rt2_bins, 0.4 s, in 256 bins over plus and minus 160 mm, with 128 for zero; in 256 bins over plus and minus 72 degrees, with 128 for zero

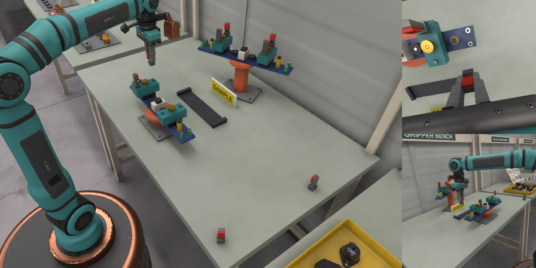R 520 272 198, 0 1 -100, -18 98 1, 17. Base. Camera 221 -806 787, 32 67 -67, 90 -44 0

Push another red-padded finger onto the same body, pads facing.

0 118 91 116 128 128 126 254 128 128 128
